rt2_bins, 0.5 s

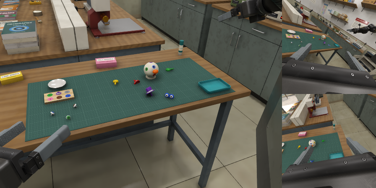R 229 -673 347, 60 -63 -50, -70 -71 6, 110. L 517 23 259, 1 -100 -7, -97 -3 26, 110. Camera 227 229 552, 31 -77 -56, -92 -39 2

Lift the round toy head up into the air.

0 139 120 125 130 130 128 0 128 128 128 128 128 128 0
